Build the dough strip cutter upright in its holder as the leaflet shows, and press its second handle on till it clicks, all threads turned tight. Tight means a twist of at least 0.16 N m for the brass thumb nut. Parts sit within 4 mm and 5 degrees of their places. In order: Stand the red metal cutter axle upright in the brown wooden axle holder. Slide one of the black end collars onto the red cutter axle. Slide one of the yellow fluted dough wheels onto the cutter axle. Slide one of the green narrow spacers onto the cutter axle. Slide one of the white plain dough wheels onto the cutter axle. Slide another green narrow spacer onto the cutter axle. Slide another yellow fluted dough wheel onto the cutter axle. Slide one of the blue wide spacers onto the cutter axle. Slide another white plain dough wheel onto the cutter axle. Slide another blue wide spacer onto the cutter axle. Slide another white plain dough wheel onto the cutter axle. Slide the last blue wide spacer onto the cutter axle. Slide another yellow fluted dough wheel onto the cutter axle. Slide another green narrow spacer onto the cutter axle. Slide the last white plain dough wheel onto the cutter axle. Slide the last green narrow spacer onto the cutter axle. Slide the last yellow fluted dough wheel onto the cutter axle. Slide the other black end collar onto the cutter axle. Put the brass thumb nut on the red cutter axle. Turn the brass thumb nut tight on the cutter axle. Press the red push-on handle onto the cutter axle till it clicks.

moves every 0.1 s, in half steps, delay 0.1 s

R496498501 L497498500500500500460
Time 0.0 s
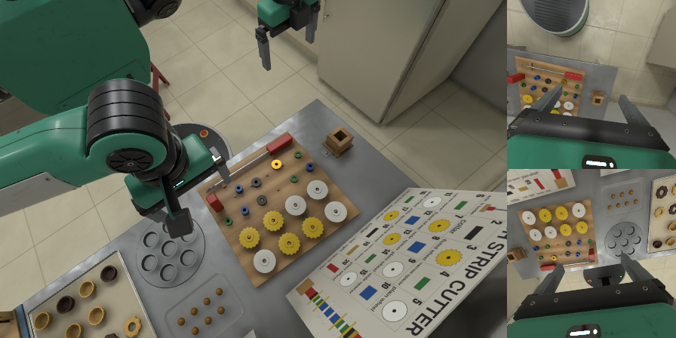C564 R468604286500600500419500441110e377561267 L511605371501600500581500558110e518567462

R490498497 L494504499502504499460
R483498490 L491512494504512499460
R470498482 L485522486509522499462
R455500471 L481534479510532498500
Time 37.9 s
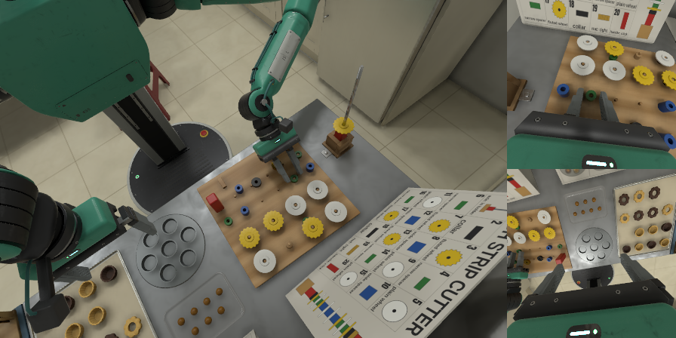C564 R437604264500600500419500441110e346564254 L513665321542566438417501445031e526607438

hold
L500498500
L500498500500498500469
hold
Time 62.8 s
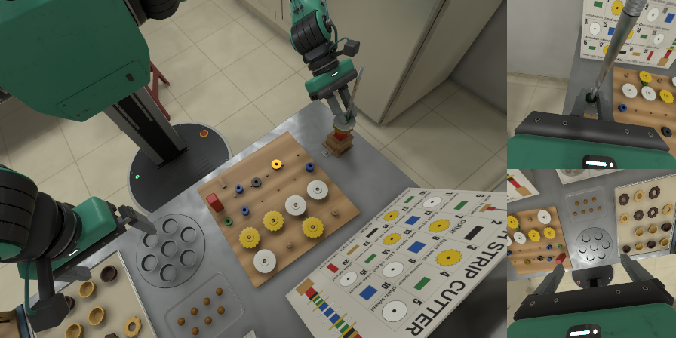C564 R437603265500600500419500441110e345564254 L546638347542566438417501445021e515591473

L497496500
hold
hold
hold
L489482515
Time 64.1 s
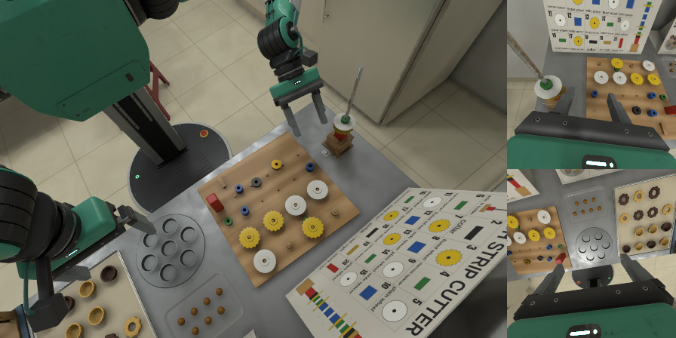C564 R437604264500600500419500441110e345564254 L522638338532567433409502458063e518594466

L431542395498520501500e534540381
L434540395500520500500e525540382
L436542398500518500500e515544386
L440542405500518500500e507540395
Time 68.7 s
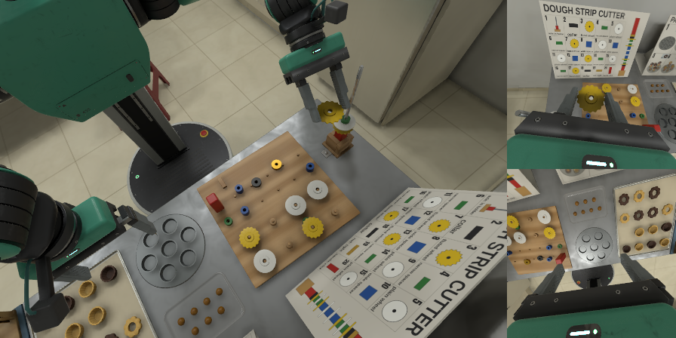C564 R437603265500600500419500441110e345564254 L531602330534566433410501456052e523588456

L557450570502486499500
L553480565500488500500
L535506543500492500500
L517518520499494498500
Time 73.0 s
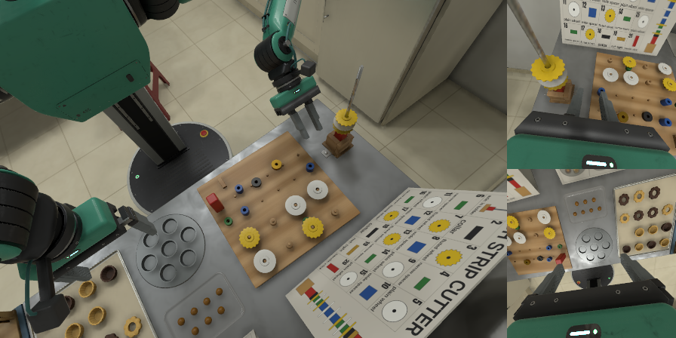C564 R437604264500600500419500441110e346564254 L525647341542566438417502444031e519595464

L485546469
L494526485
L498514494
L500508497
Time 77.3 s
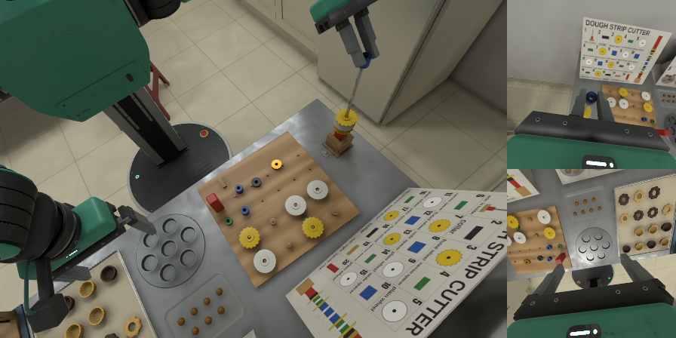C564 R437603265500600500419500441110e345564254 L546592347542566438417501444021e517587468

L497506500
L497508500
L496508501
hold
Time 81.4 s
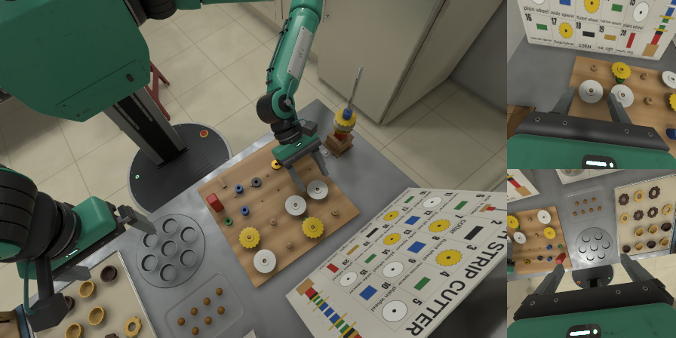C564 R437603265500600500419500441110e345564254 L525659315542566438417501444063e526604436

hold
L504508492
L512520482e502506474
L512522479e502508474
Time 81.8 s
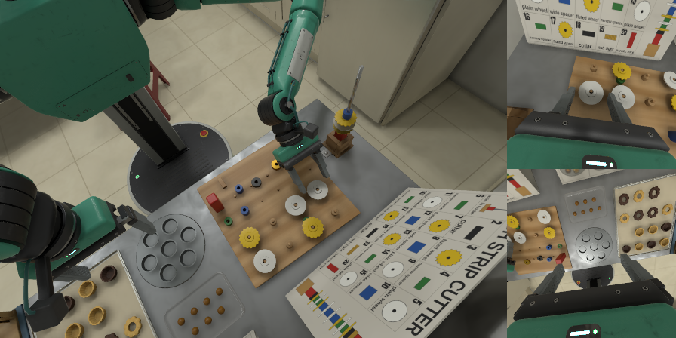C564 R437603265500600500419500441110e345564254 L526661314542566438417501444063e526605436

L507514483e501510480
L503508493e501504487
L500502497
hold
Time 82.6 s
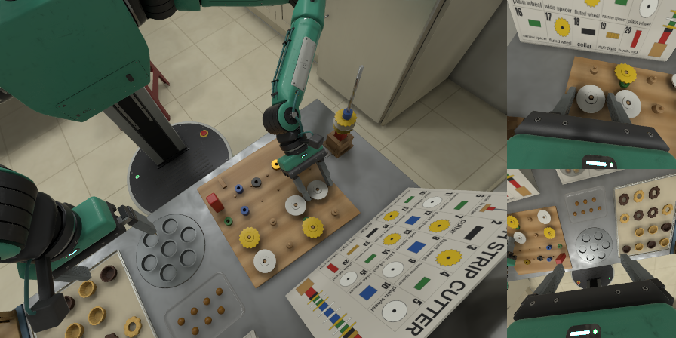C564 R437603265500600500419500441110e345564254 L528664310542566438417501444053e527606432

L497498502499500498490
L497498502500500500490
L497498502500500500490
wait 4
L498476501
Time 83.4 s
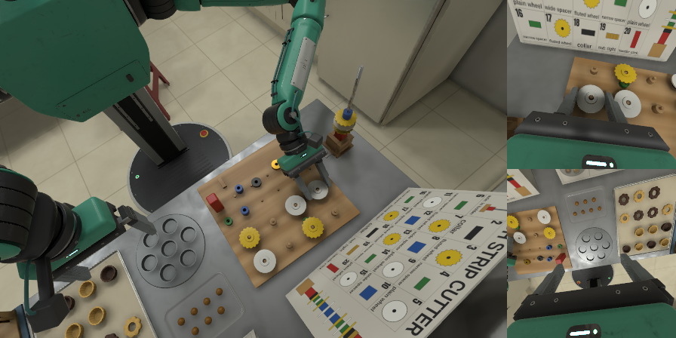C564 R437603265500600500419500441110e345564254 L528664310543565438417501445052e527606432

L498448501
L501414504
L503390508
L507376517
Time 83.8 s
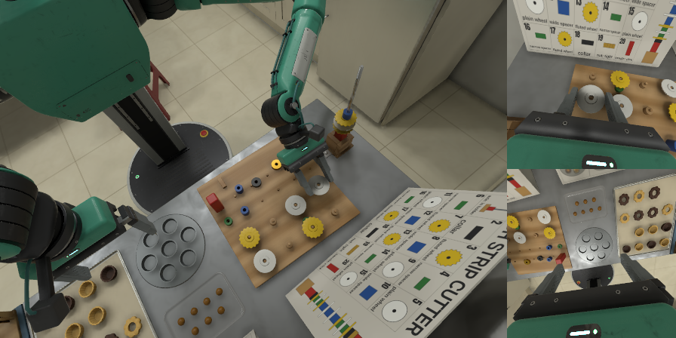C564 R437603265500600500419500441110e345564254 L529653311543566438417501445052e527602434

L510370525
L517370535
L522372545
L525380556
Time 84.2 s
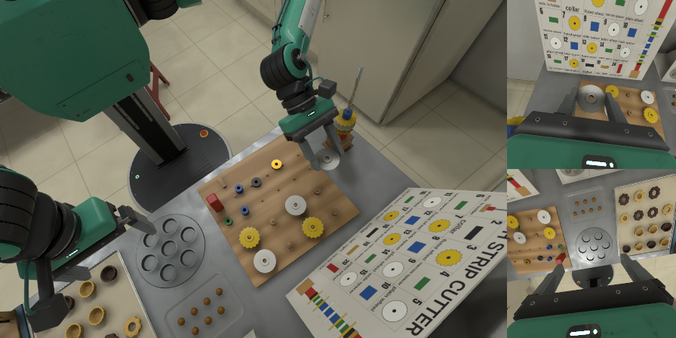C564 R437603265500600500419500441110e345564254 L531626317543566438417501444052e527592441

L528384564
L531390569
L536398575
L539428580499500498500
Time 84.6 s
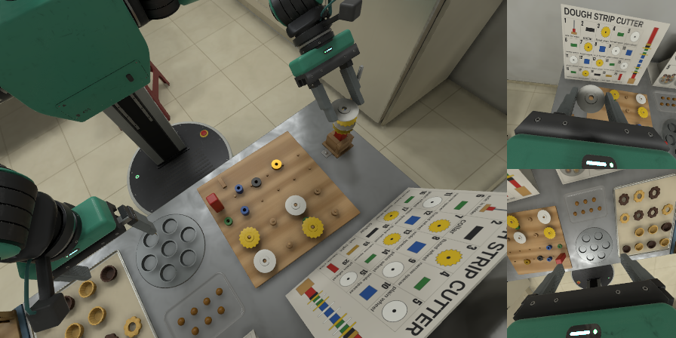C564 R437603265500600500419500441110e345564254 L538601331543566438417501444052e523586454

L540462582
L527496556
L512516528
L501516509
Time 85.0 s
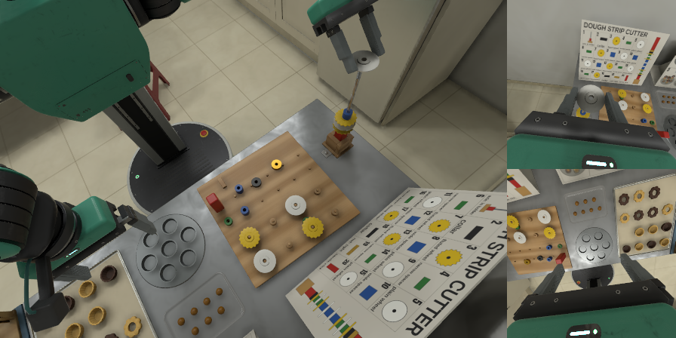C564 R437603265500600500419500441110e345564254 L545592347543565437417501445052e517586468

hold
hold
hold
L497500500
L497506500
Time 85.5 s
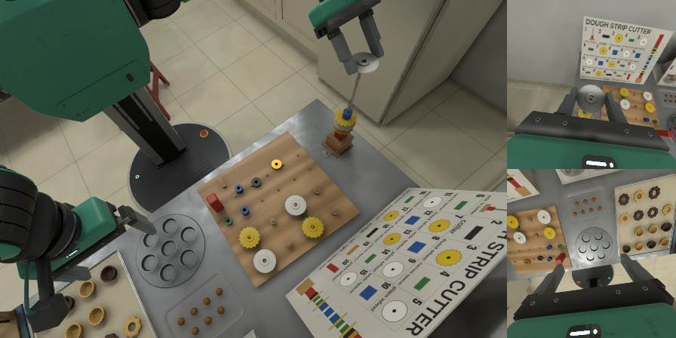C564 R437603265500600500419500441110e345564254 L546594348543565438417501445052e517587470

L497508500
L497508502
L497504502
hold
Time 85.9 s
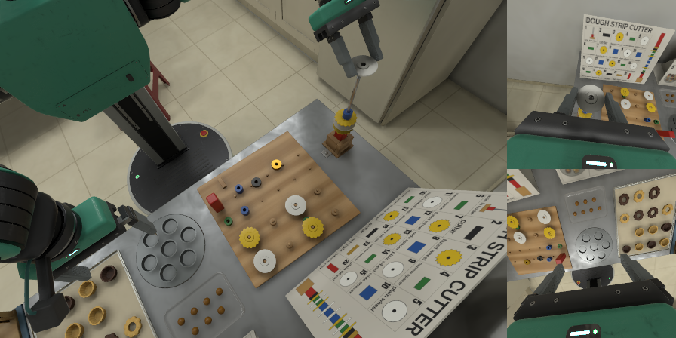C564 R437603265500600500419500441110e345564254 L546596348543565438417501444052e516587470

hold
L497520500
L497546500
L497576502
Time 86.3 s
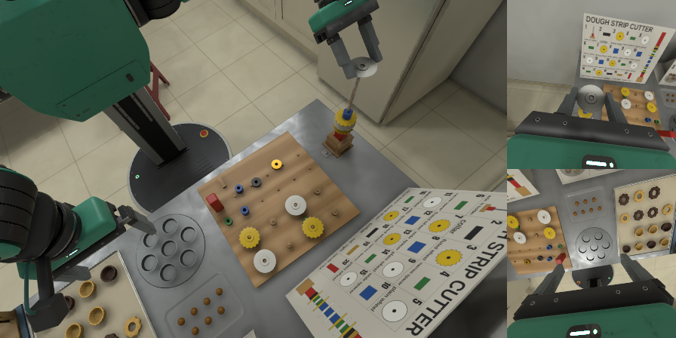C564 R437603265500600500419500441110e345564254 L546598347543565438417501445052e516587471

L497596502
L497602502
L498596501
L497568500
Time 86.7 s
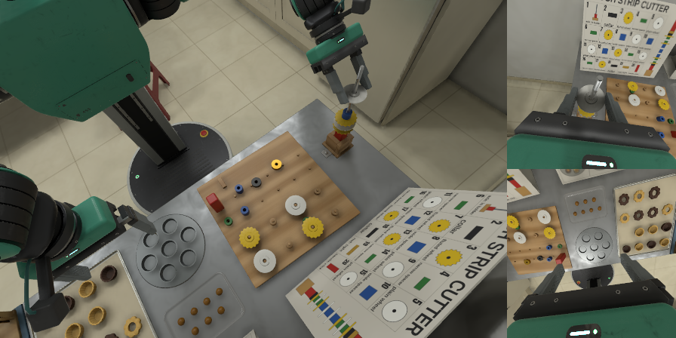C564 R437603265500600500419500441110e345564254 L546618348543565438417501445052e514589474

L496540501
L496518501
L498506501501500502511
hold
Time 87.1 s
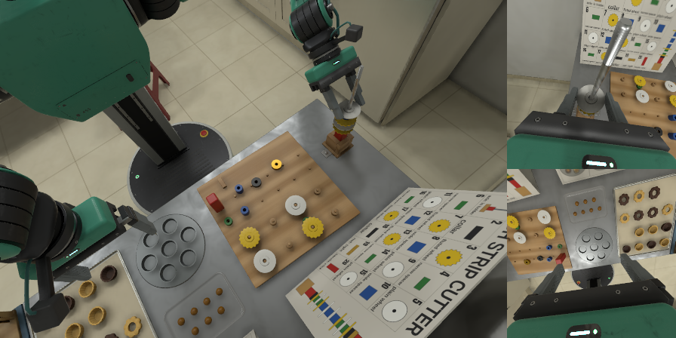C564 R437603265500600500419500441110e345564254 L546630347543565437417501445052e514590474

hold
hold
hold
hold
L489484512
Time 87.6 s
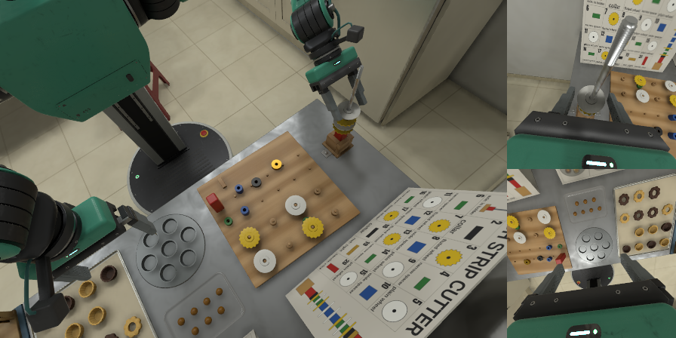C564 R437603265500600500419500441110e345564254 L546630347542566438417501445063e514590474

L476472524
L449466536499504498500
L426470537502508499468
L404492516502512499500
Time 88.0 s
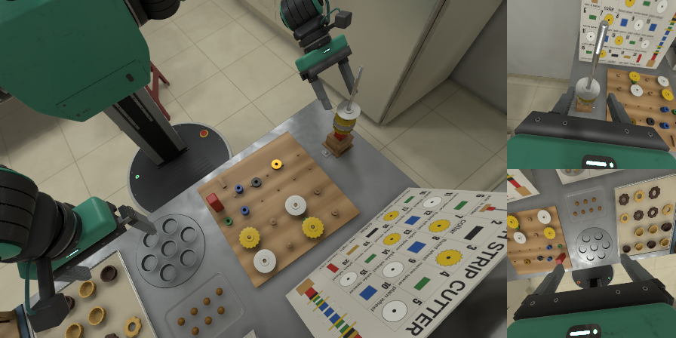C564 R437603265500600500419500441110e345564254 L539625353541566437416501446063e511589479

L390520489500516500500
L391542464501518502500
L400552445501518502500
Re503500500 L405554437501518502500e550516418
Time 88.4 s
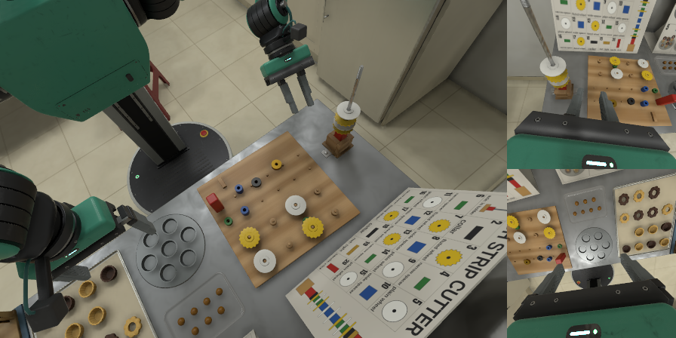C564 R437603265500600500419500441110e345564254 L516630349534566433410502457031e511589479

L405554437500518500500e549516407
L406552439500518500500
L404556440501516502500
L404554440500516500500
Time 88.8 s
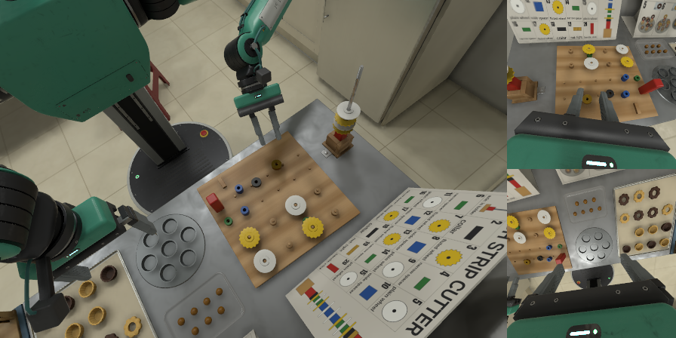C564 R437603265500600500419500441110e345564254 L496643335524567429405502469031e521593459

L407554441500516500500
L419550447498516501500
L433546454498514501500
L459534470500510500500e502522444
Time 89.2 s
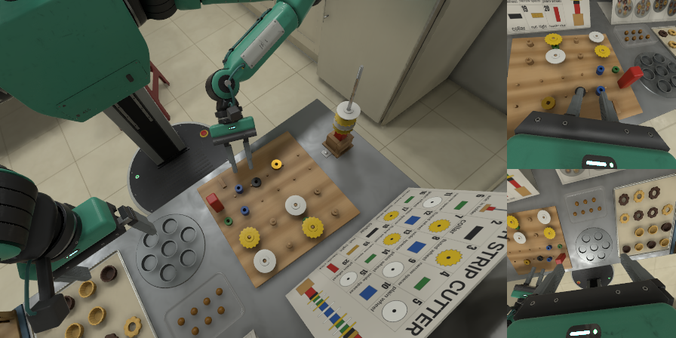C564 R437604264500600500419500441110e345564254 L478655322515566427402501481031e527603435

L484522487500506500500
L494512495
L498506497
L499502498
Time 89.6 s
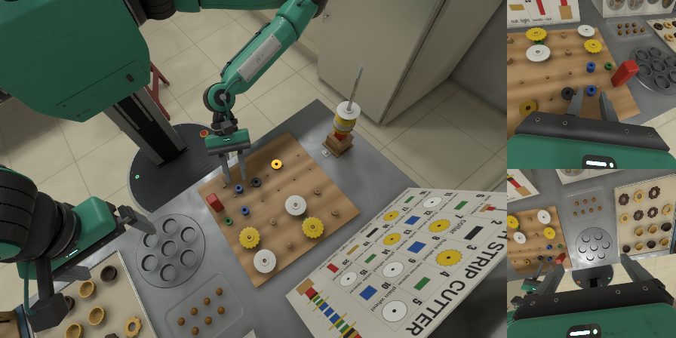C564 R437603265500600500419500441110e345564254 L474659319513566426401501484031e527607428

hold
hold
L499510488
L501522477
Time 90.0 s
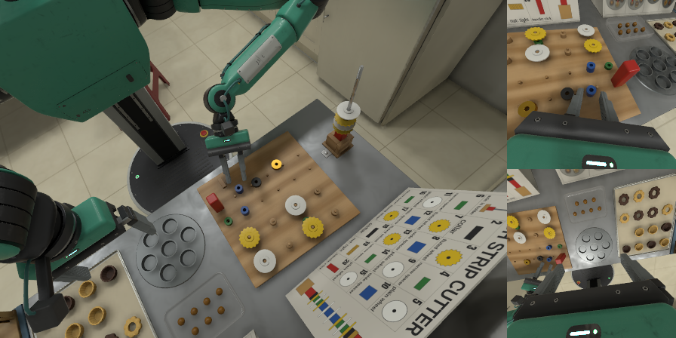C564 R437603265500600500419500441110e345564254 L474660318513566426401501484031e527607427

L503522476
L502516482
L498508490
L498502497
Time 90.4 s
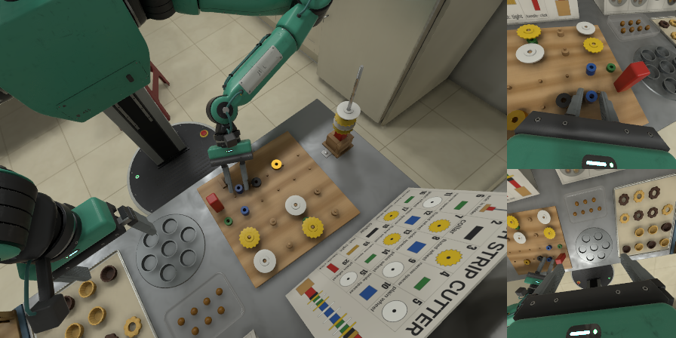C564 R437604265500600500419500441110e345564254 L475665313513566426401501484031e526610423

hold
L498498501500500500469
hold
hold
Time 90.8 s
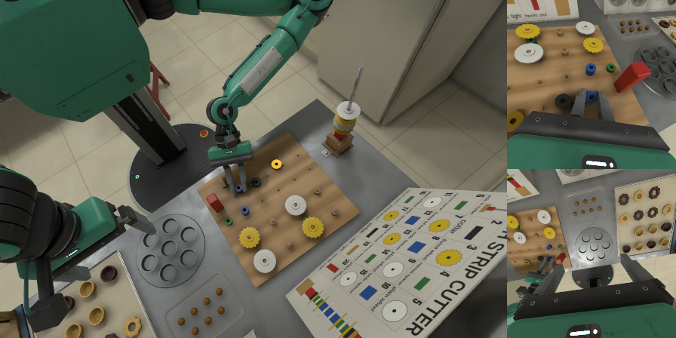C564 R437603265500600500419500441110e345564254 L475665313512566426401501484021e526610422

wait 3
L498478501
L501454502
L517428507499494498500
L536410516500488500500
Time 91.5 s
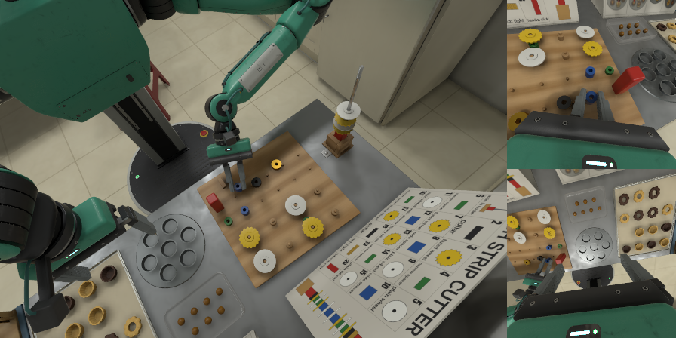C564 R437603265500600500419500441110e345564254 L475660313512566426401501484021e527608423

L558404527500486500500
L574408536500486500500
L582408540500486500500
L582408540500486500500
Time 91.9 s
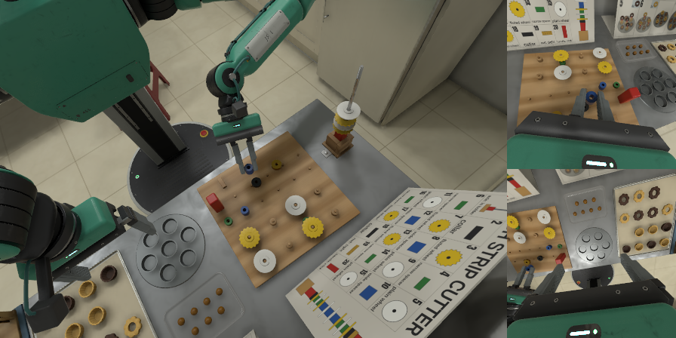C564 R437603265500600500419500441110e345564254 L487640319520566428403501475021e527596435

L581408538499486498500
L584408539499486498500
L582408540500486500500
L579410540500486500500
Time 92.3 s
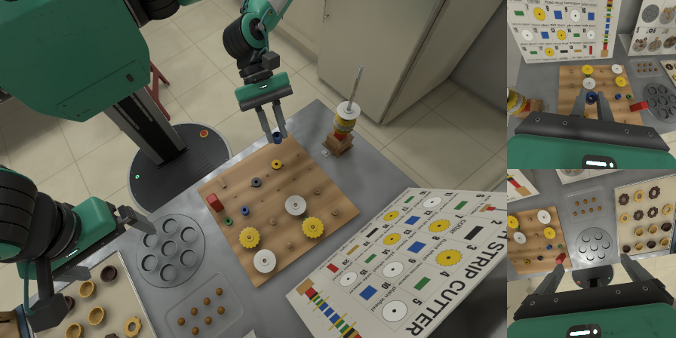C564 R437603265500600500419500441110e345564254 L506620328527566430406501465021e524589453

L581408538502486499500
L581408538502486499500
L581412538499486498500
L583418542499486498500
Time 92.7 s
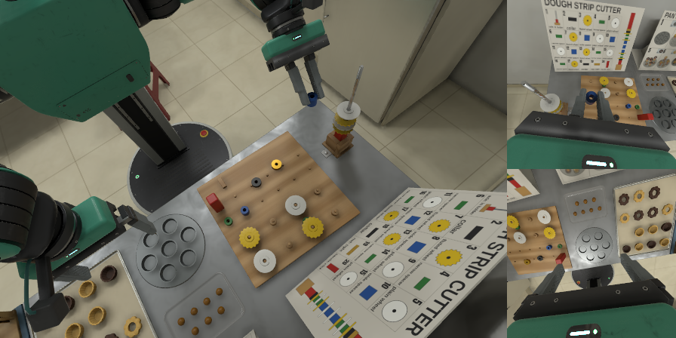C564 R437603265500600500419500441110e345564254 L524601337534566433411501455021e520586462

L583446542500486500500
L579476540500488500500
L553506526499490498500
L524520513
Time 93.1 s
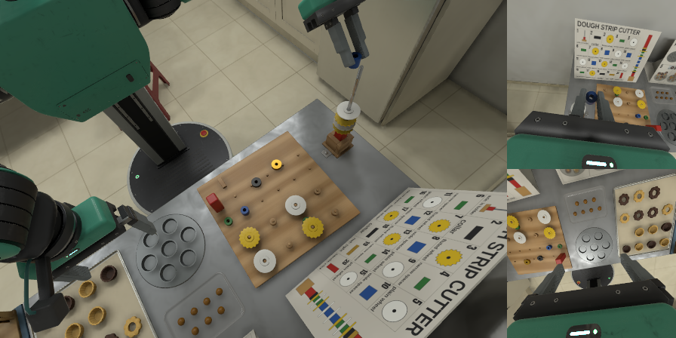C564 R437603265500600500419500441110e345564254 L543589346540566437415500447021e518585467

L503514505502496499500
hold
L497498500500500500500
hold
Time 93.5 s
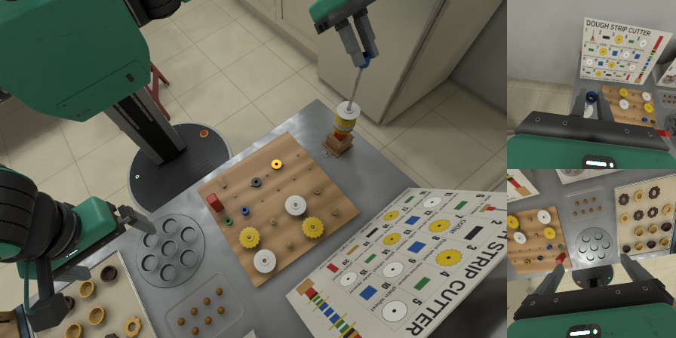C564 R437603265500600500419500441110e345564254 L546592348543566438417501444021e517586469

hold
L496498501
L496502501
L496506501
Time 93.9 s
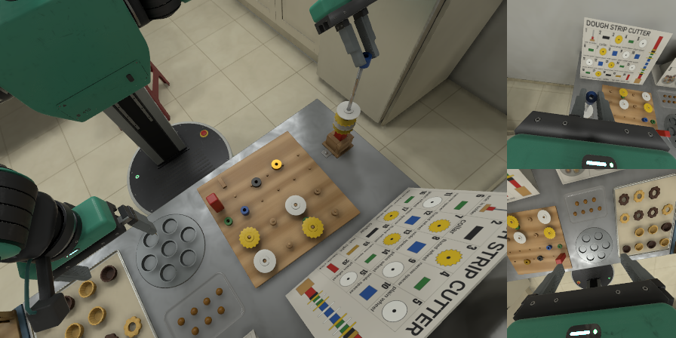C564 R437603265500600500419500441110e345564254 L546592348542566438417500444021e517586469

L496508501
L497506500
L497502500
hold
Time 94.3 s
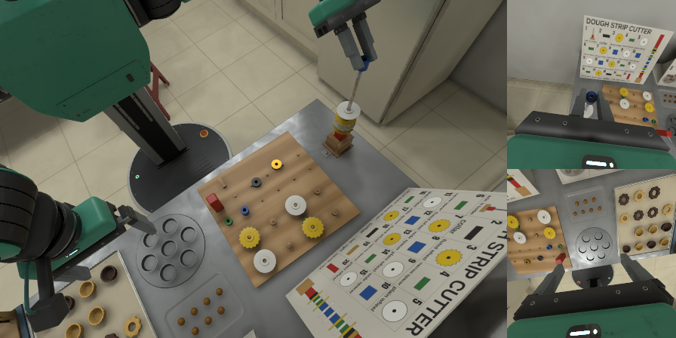C564 R437603265500600500419500441110e345564254 L546594348542566438417501444021e517587469

hold
L497518502
L497542502
L498570501
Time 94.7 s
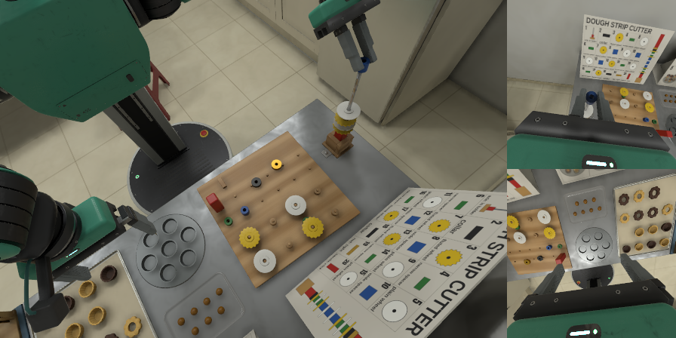C564 R437603265500600500419500441110e345564254 L546596348542566438417501444021e516587470

L498590501
L497598500
L496590501
L497562502
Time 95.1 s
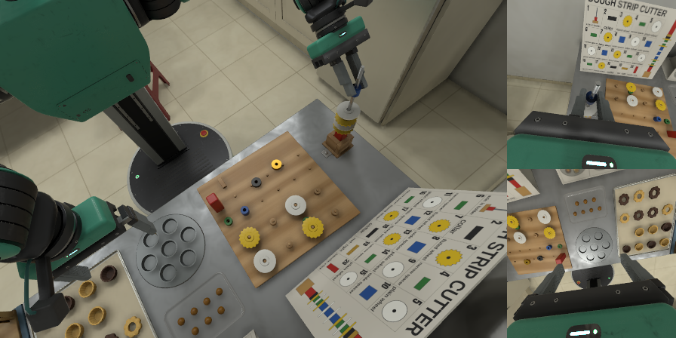C564 R437603265500600500419500441110e345564254 L546615347542566438417501444021e515589473

L497538502
L496518501
L497506500503500500510
hold
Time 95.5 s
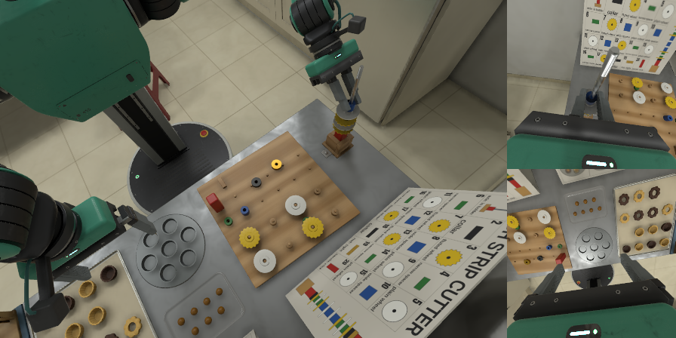C564 R437603265500600500419500441110e345564254 L546625348542566438417501444021e514590474

L498498501500500500500
hold
hold
hold
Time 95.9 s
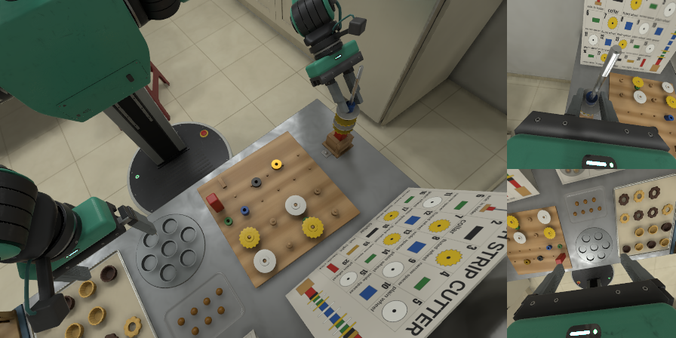C564 R437603265500600500419500441110e345564254 L546626348542567438417501444031e514590474

L489484512
L476470524
L450466526
L425474516500500500532
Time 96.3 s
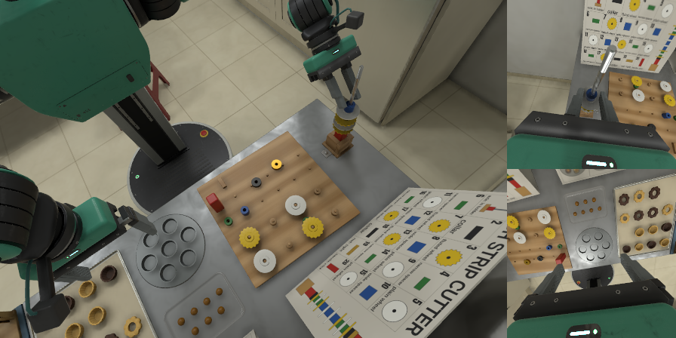C564 R437604265500600500419500441110e345564254 L544623350542567438417501444031e513589476

L421508478
L429542440
L440564415
L449568411
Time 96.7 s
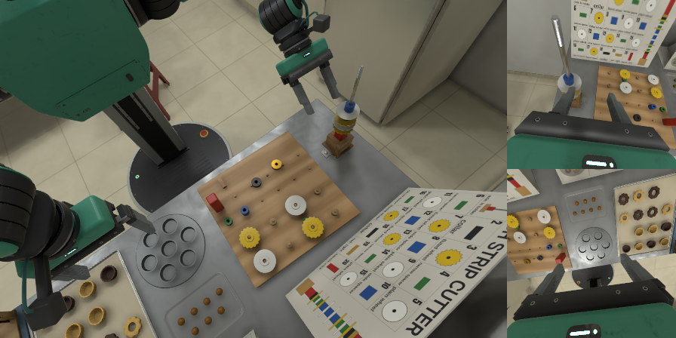C564 R437603265500600500419500441110e345564254 L528625346542566438417501444063e516590471

L452568411e543530384
L453568413e535532383
L455566412e525536380
L455566412
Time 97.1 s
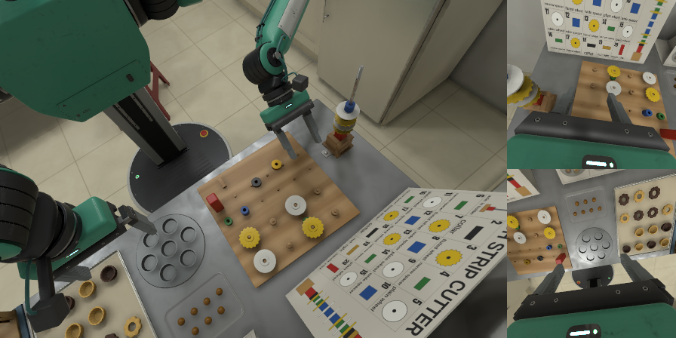C564 R437603265500600500419500441110e345564254 L519640326542567438417501444063e525597447

L461562420
L470556436
L482540461
L495524482
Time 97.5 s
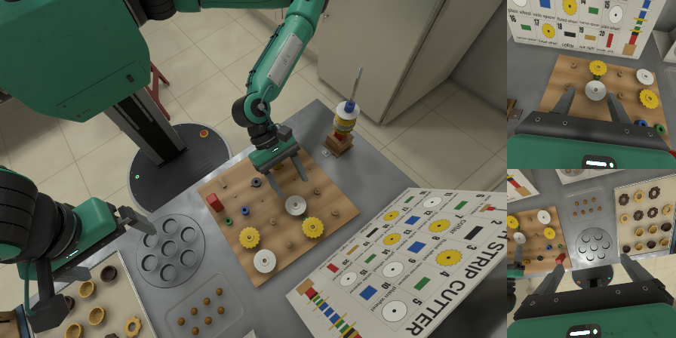C564 R437604264500600500419500441110e345564254 L511654308542566438417501444063e527606424

L498512494
L499506498
L499502498
hold
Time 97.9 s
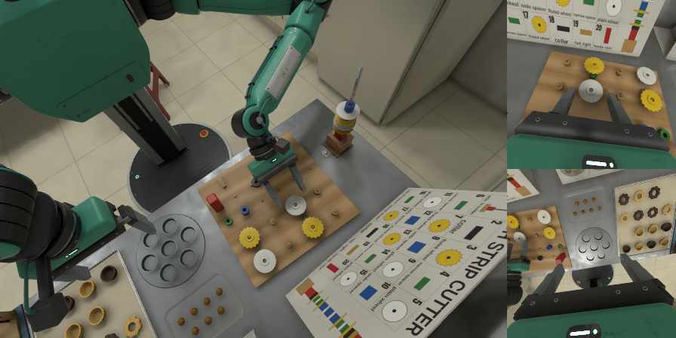C564 R437603265500600500419500441110e345564254 L510659305542566438417501444063e527608421

hold
hold
L506510491
L512520482499500498500
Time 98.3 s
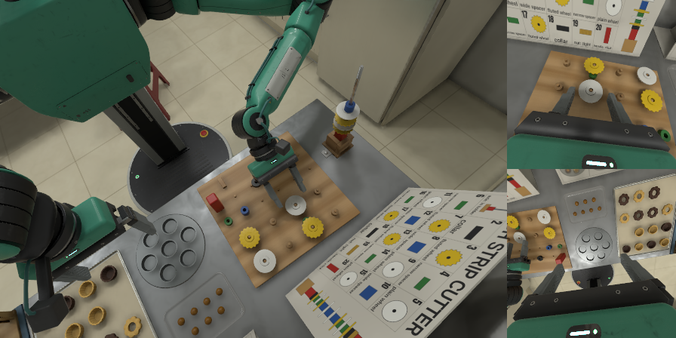C564 R437603265500600500419500441110e345564254 L511659304542566438417501444063e527608421

L511522480
L508516484
L504508492
L500502497
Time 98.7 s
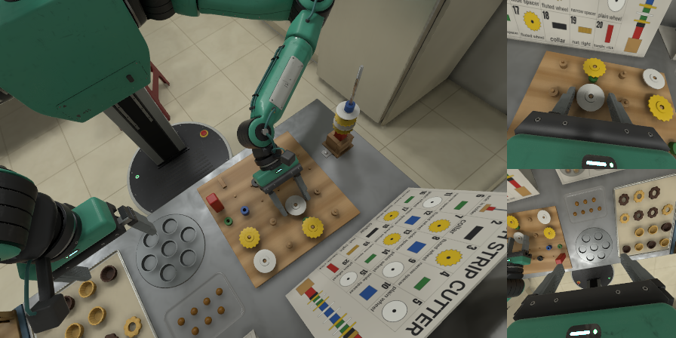C564 R437604264500600500419500441110e345564254 L513664300543566438417501444063e526610418

L499498498
hold
hold
L498498501500500500460
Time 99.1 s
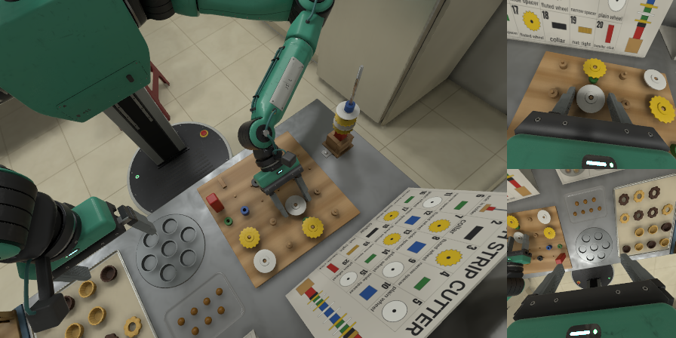C564 R437603265500600500419500441110e345564254 L514664300543566438417501444063e526611417

L498498501500500500460
L498498501500500500460
L498498501500500500490
L498498501500500500490
L498498501500500500490
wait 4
L497476500
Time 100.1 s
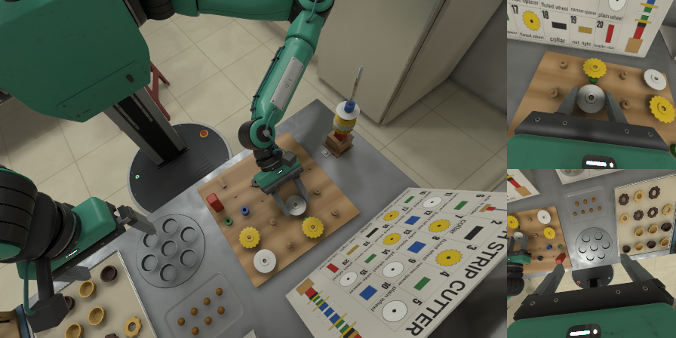C564 R437603265500600500419500441110e345564254 L514664300543566438417501444052e526611418

L498452501
L506426513
L517408527
L527398542
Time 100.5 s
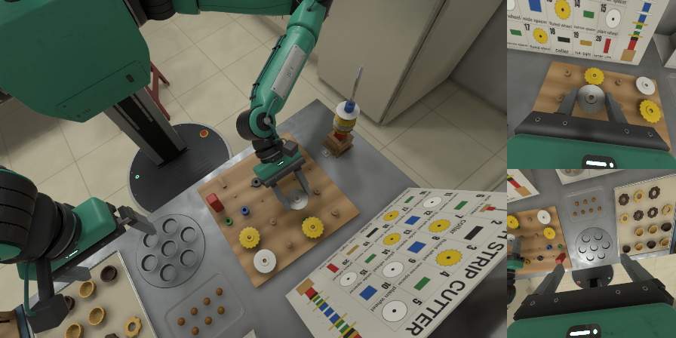C564 R437604264500600500419500441110e345564254 L515652302543566438417501444052e527606419

L538396554
L543398561
L543398561
L541398562e491456570
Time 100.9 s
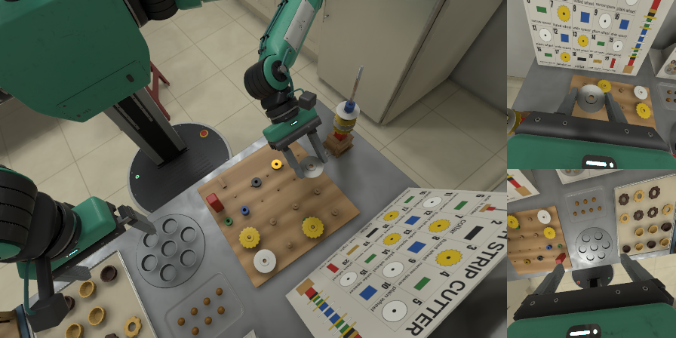C564 R437603265500600500419500441110e345564254 L523630314542566438417501444052e528596434

L541398562
L540396560499500498500
L540398560
L544400562
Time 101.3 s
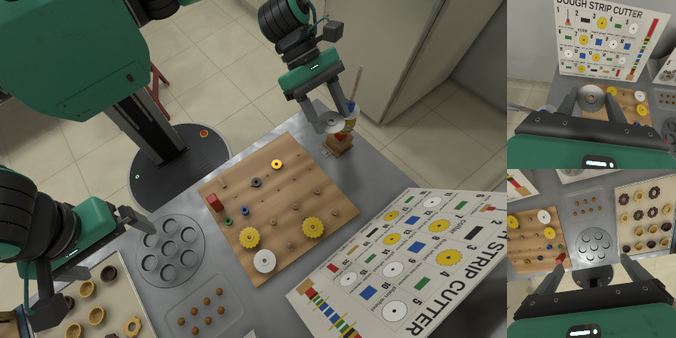C564 R437603265500600500419500441110e345564254 L532608328543566438417501444052e524588450

L546408565
L546438568
L546472568
L531502547
